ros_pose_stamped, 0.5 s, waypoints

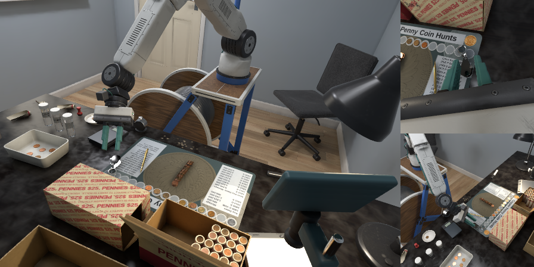R 72 -786 67, 31 -65 -69, -90 -43 0, 27. Camera 514 -1257 538, -27 79 -55, 92 38 10
pose: {position: {x: 0.0719, y: -0.7861, z: 0.0670}, orientation: {x: 0.776, y: -0.492, z: 0.333, w: 0.209}}
gripper: {position: 0.0270}

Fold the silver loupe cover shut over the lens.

pose: {position: {x: 0.0245, y: -0.7814, z: 0.0470}, orientation: {x: 0.774, y: -0.497, z: 0.332, w: 0.212}}
